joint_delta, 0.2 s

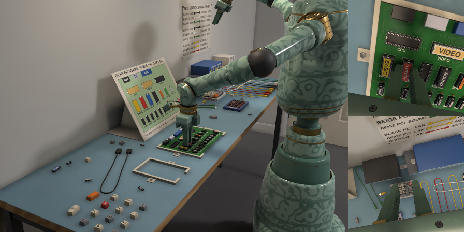R joints 137 66 -109 110 -125 108 -158, 487 -370 416, 40 -12 -91, -27 -96 1, 22. L joints 74 55 -94 78 102 -75 31, 494 395 27, 1 0 -100, -27 -96 0, 14. Torso joints 344. Base. Camera 275 1586 574, 21 -92 -34, -97 -22 0

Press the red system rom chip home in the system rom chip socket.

R500500500500500500500499 L498499500498498503499486 B500500500
